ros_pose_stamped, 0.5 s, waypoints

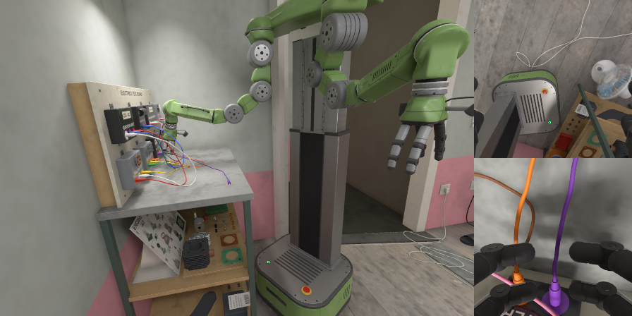R 472 -543 925, 8 -36 -93, 47 83 -28, 26, tips 18 -21 131, 18 20 130, -18 21 131, -18 -21 130. L 241 478 1020, 0 0 -100, 99 -14 0, 126, tips 18 74 147, 18 -74 147, -18 -74 147, -18 74 147. Base. Camera 876 598 1199, -58 -76 -28, -78 62 -7
right_pose: {position: {x: 0.4722, y: -0.5432, z: 0.9254}, orientation: {x: 0.233, y: 0.954, z: -0.169, w: 0.082}}
right_gripper: {position: 0.0255}
right_thumb: {thumb_x: 0.0184, thumb_y: -0.0210, thumb_z: 0.1306}
right_index: {index_x: 0.0184, index_y: 0.0205, index_z: 0.1302}
right_middle: {middle_x: -0.0184, middle_y: 0.0209, middle_z: 0.1306}
right_ring: {ring_x: -0.0184, ring_y: -0.0210, ring_z: 0.1304}
left_pose: {position: {x: 0.2407, y: 0.4776, z: 1.0195}, orientation: {x: 0.756, y: 0.655, z: -0.002, w: 0.001}}
left_gripper: {position: 0.1261}
left_thumb: {thumb_x: 0.0184, thumb_y: 0.0740, thumb_z: 0.1466}
left_index: {index_x: 0.0184, index_y: -0.0741, index_z: 0.1465}
left_middle: {middle_x: -0.0184, middle_y: -0.0741, middle_z: 0.1465}
left_ring: {ring_x: -0.0184, ring_y: 0.0741, ring_z: 0.1465}
base: {forward: 0.0000, left: 0.0000, turn_left: 0.000}

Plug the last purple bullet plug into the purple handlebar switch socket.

right_pose: {position: {x: 0.3718, y: -0.4918, z: 0.9380}, orientation: {x: 0.078, y: 0.985, z: -0.137, w: 0.065}}
right_gripper: {position: 0.0252}
right_thumb: {thumb_x: 0.0183, thumb_y: -0.0212, thumb_z: 0.1301}
right_index: {index_x: 0.0184, index_y: 0.0203, index_z: 0.1300}
right_middle: {middle_x: -0.0184, middle_y: 0.0210, middle_z: 0.1307}
right_ring: {ring_x: -0.0184, ring_y: -0.0215, ring_z: 0.1305}
left_pose: {position: {x: 0.2401, y: 0.4780, z: 1.0194}, orientation: {x: 0.756, y: 0.655, z: -0.002, w: 0.002}}
